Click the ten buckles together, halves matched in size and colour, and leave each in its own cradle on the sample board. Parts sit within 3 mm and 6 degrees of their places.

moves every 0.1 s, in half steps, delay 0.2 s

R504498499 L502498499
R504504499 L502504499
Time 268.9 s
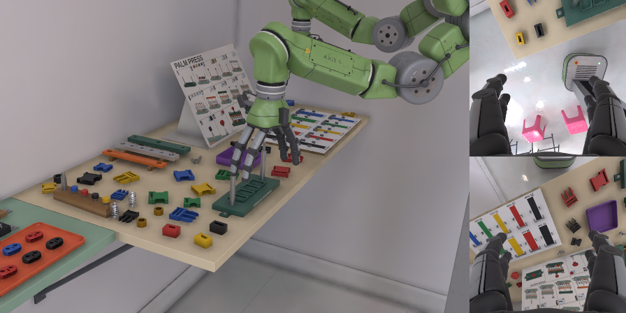C522 R553606687500600500424500435126t518426647i518574647m482574647r482426647e613561641 L519615525500600500576500565126t518574647i518426647m482426647r482574647e594567535

R504516499e498514501 L502516499e500516500
R504530499e498532501 L504532499e500534500
R502546499e500544500 L504546499e500546500
R502554499e500546500 L502554499e500550500
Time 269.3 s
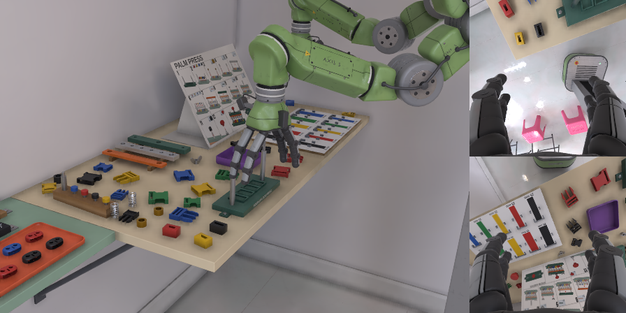C522 R553609687500600500424500435126t518426647i518574647m482574647r482426647e613565641 L519618525500600500576500565126t518574647i518426647m482426647r482574647e594570535

R502552499e500544500 L502552499e500548500
R502542499e500542500 L502542499e500544500
R504538499e500542500 L502538499e500542500
R504538499e500542500 L502538499e500542500
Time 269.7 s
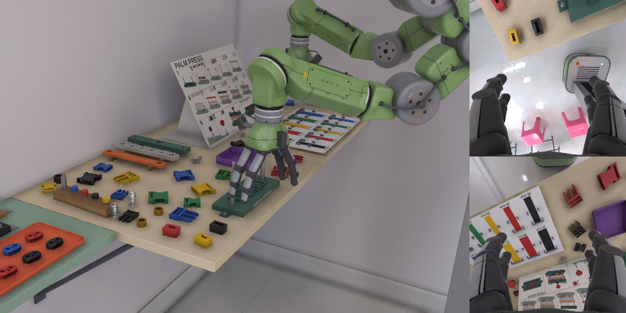C522 R553620687500600500424500435126t518426647i518574647m482574647r482426647e613574641 L519629525500600500576500565126t518574647i518426647m482426647r482574647e594580535

R504542499e500542500 L504542499e500544500
R502538499e499540503 L502540499e500542500
R502528499e497538503 L502528499e497538499
R502512499 L502512499
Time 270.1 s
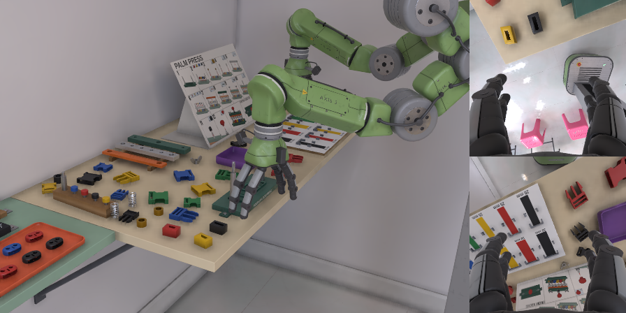C522 R553629687500600500424500435126t518426647i518574647m482574647r482426647e613583641 L519638525500600500576500565126t518574647i518426647m482426647r482574647e594589535

hold
hold
hold
hold
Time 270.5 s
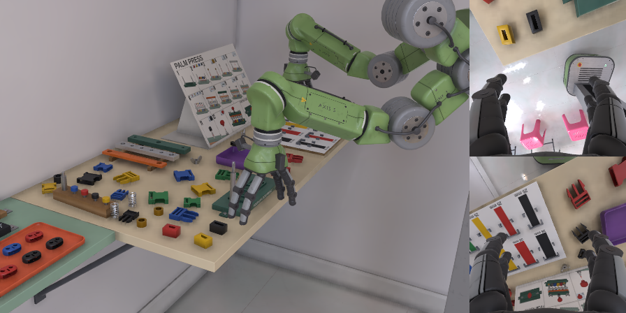C522 R553630687500600500424500435126t518426647i518574647m482574647r482426647e612586641 L519639525500600500576500565126t518574647i518426647m482426647r482574647e594592535

R507502489500510500500t500503500i500498500m500498500r500502500 L481500506500502500500t500497500i500503500m500503500r500497500
R509504476498520501500t500508500i500492500m500492500r500508500 L454500514500506500500t500492500i500509500m500509500r500491500
R512508460497532499500t500512500i500488500m500488500r500512500 L416500520501512502500t500488500i500512500m500512500r500488500
R515510451497542499500t500510500i500489500m500489500r500511500 L387500528501516502500t500489500i500511500m500511500r500489500
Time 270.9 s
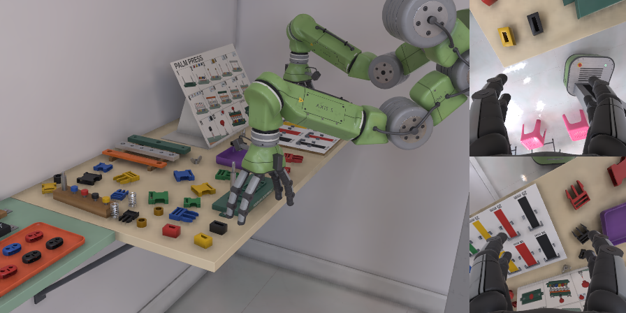C522 R554631685500600500420500440124t518430647i518570647m482570647r482430647e613588640 L515639527501600500577500564124t518570647i518430647m482430647r482570647e589592535

R516514442497550499500t500508500i500489500m500489500r500511500 L374500535501518502500t500492500i500511500m500511500r500489500
R517514439495554498500t500506500i500489500m500489500r500511500 L376498540501520502500t500494500i500511500m500511500r500489500
R517512444495550498500t500505500i500489500m500489500r500511500 L395498546501520502500t500495500i500511500m500511500r500489500
R517510452496544499500t500505500i500489500m500489500r500511500 L417498554501522504500t500494500i500511500m500511500r500489500e421498516
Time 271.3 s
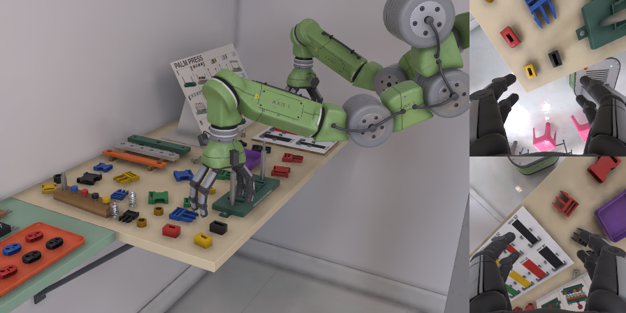C522 R557634674500600498404500470097t518442647i518556647m482556647r482444647e617595633 L490640533501600500584499554097t518558647i518445647m482445647r482555647e566590535

R518510454496542499500t500507500i500489500m500489500r500511500 L433498565501524504500t500493500i500511500m500511500r500489500
R520510447496546499500t500508500i500489500m500489500r500511500 L439498587499528504500t500492500i500511500m500511500r500489500
R521512438496552499500t500509500i500489500m500489500r500511500 L444498608499532504500t500492500i500512500m500512500r500488500
R522512435494556500500t500509500i500489500m500489500r500511500e536552464 L456498625501532504500t500491500i500512500m500512500r500488500e449486554
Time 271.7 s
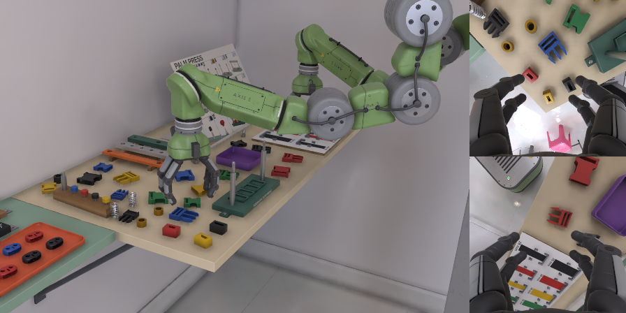C522 R560636663499600496400499502076t518450647i518542647m482542647r482458647e622600627 L474640547501600499592499539075t518549647i518458647m482458647r482542647e550587539

R522516435494556500500t500509500i500495500m500495500r500505500 L479502630501522502500t500491500i500506500m500506500r500495500
R521512438494556500500t500509500i500496500m500496500r500504500e535538467 L509500630501502502500t500491500i500505500m500505500r500495500e487486555
R521510438494556502500t500502499i500498499m500498499r500502499 L539498626501482504500t500488500i500504500m500504500r500496500
R522516440496552499500t500508498i500484496m500484496r500516496e536558469 L567502616503466501500t500496499i500509498m500509498r500490498e536514543
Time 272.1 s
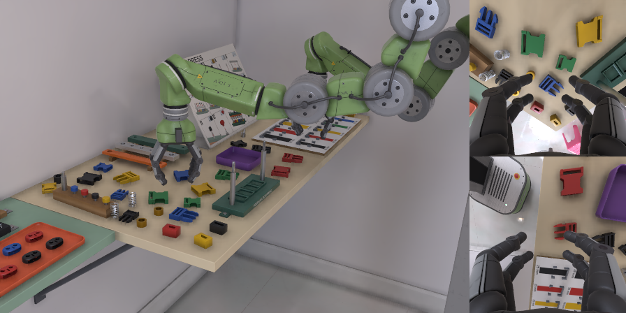C522 R563639650496600494409499542056t518462647i518534647m482534647r482466647e629604620 L468640573501600499597499525054t518538647i518468647m482468647r482533647e542582551

R517508445496546501500t500503500i500499500m500499500r500501500e531548473 L581496608503458501500t500486496i500524493m500524493r500476493e544512536
R515508457496536499500t500505501 L589502600502464499500t500498500i500501500m500501500r500499500
R511502471496526499500e515518488 L591502600500484500500t500499501i500493502m500493502r500507502
R506500485497514499500 L591502600500518500500
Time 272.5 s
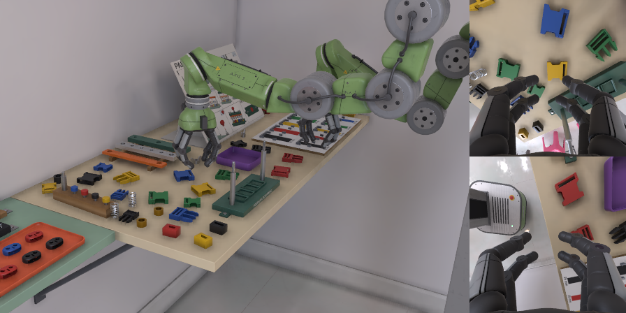C522 R566642639492599493428499569046t518467647i518529646m482529646r482471646e636611613 L484641596500600500587500549026t518526645i518483643m482483643r482516643e551584558

L592504595500550500500
L585498587502576499500
L583502577501592497500
L581500563501596497500
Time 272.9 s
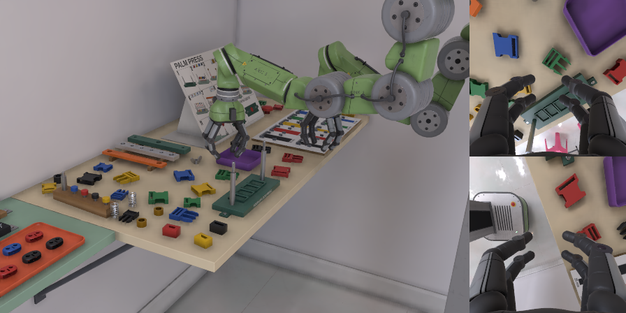C522 R567642637492599493432500574047t518469647i518531647m482531647r482469647e636611613 L502641616499600499598501522041t518529647i518471647m482472647r482528647e560585564

L579500551501596497500
L577500541500596500500
L573500534500592500500
L556500523500570500500
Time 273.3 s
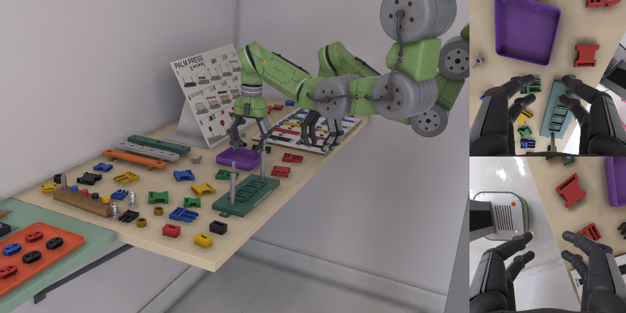C522 R567642637492599493432500574047t518469647i518531647m482531647r482469647e636611613 L518642628499600500589501453042t518529647i518471647m482471647r482528647e566588567

L539500514501548497500
L519500506501524497500
L507500502
hold
